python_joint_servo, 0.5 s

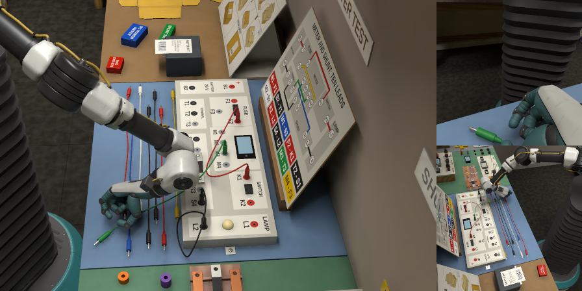R joints -46 75 57 119 -96 -125, -62 -602 27, -55 9 -83, 8 100 6, 8, tips 18 30 107, 18 63 108, 7 44 74, -10 40 66, -22 39 59. Torso joints 461. Base. Camera -711 -1221 1131, 63 34 -69, 50 -87 3
arm.servo_j([-0.795, 1.304, 0.997, 2.074, -1.671, -2.190])
arm.gripper.move(0.008)
arm.move_thumb(0.018, 0.030, 0.107)
arm.move_index(0.018, 0.063, 0.108)
arm.move_middle(0.007, 0.044, 0.074)
arm.move_ring(-0.010, 0.040, 0.066)
arm.move_little(-0.022, 0.039, 0.059)
torso.move(0.461)
base.move(0.000, 0.000, 0.000)

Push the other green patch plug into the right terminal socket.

arm.servo_j([-0.847, 1.266, 0.969, 2.118, -1.595, -2.204])
arm.gripper.move(0.009)
arm.move_thumb(0.018, 0.030, 0.106)
arm.move_middle(0.007, 0.044, 0.075)
arm.move_little(-0.021, 0.039, 0.059)
